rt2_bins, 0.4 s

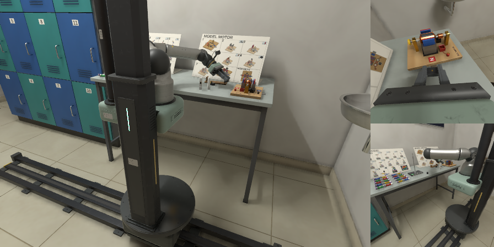R 557 -206 826, -15 -82 -55, -98 18 0, 27. Base. Camera -733 -447 1141, 83 33 -44, 38 -92 2

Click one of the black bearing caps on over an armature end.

0 135 105 160 128 128 196 254 128 128 128
